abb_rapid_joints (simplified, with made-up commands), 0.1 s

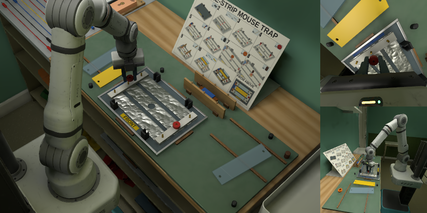R joints -29 19 122 0 39 -31, 437 206 85, 0 0 -100, 87 -49 0, 26. Torso joints 486. Base. Camera -121 -663 1181, 39 49 -78, 77 -63 -1
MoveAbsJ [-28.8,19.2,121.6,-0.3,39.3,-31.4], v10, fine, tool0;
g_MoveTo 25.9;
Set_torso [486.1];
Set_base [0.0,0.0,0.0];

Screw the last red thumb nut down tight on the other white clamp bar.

MoveAbsJ [-30.2,20.6,121.6,-0.3,37.8,-31.2], v150, fine, tool0;
g_MoveTo 15.2;
Set_base [-0.1,0.0,0.0];
